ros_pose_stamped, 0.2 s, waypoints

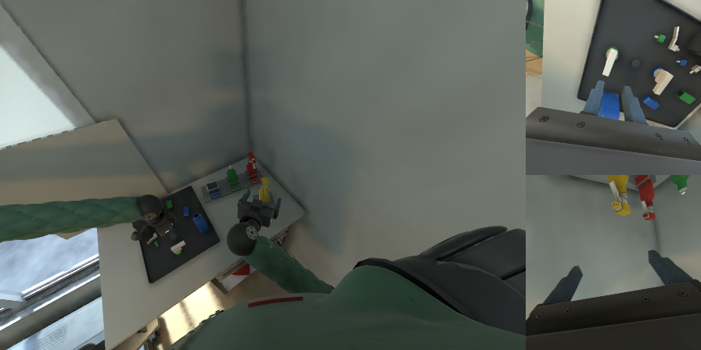R 491 -130 349, 78 -52 -35, 56 83 0, 110. L 546 266 170, 0 0 -100, 90 44 0, 31. Base. Camera 135 -18 902, 63 -19 -75, -29 -96 0
right_pose: {position: {x: 0.4909, y: -0.1298, z: 0.3487}, orientation: {x: 0.241, y: 0.787, z: -0.165, w: 0.543}}
right_gripper: {position: 0.1100}
left_pose: {position: {x: 0.5457, y: 0.2658, z: 0.1700}, orientation: {x: 0.528, y: 0.849, z: -0.001, w: 0.000}}
left_gripper: {position: 0.0307}
base: {forward: 0.0000, left: 0.0000, turn_left: 0.000}

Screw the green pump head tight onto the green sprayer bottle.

right_pose: {position: {x: 0.4909, y: -0.1297, z: 0.3484}, orientation: {x: 0.241, y: 0.787, z: -0.166, w: 0.543}}
left_pose: {position: {x: 0.5256, y: 0.2849, z: 0.1396}, orientation: {x: 0.568, y: 0.823, z: 0.002, w: -0.001}}
